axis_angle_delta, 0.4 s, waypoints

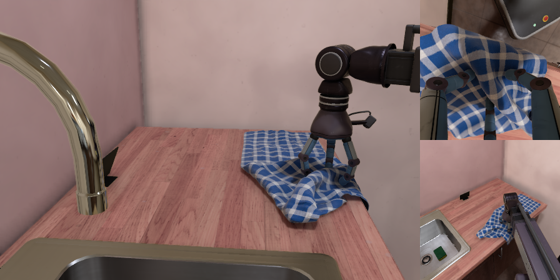R 144 -492 23, 0 0 -100, 87 49 0, 60, tips 0 -38 147, 33 19 147, -33 19 147. Camera 896 -37 369, -63 -71 -30, -75 66 -1

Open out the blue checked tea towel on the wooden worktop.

position: 0.0 0.0 0.0; gripper: 4.4; thumb: 0.0 0.8 0.0; index: -0.8 -0.5 0.0; middle: 0.7 -0.4 0.0
